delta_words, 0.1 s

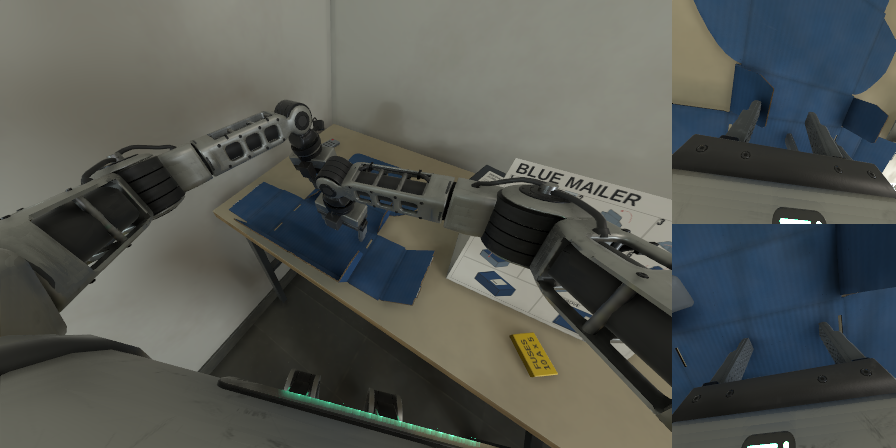R 23 475 364, 11 98 18, 85 0 -53, 93. L -24 423 471, 31 95 6, 83 -24 -50, 63. Base. Head 12 52. Camera 1292, 0 78 62, 100 0 0

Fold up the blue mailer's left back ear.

R down 14 near 1 tipaway 0 L right 13 down 20 near 7 tipaway 1 tipright 2 close 1 B500500500 E500499
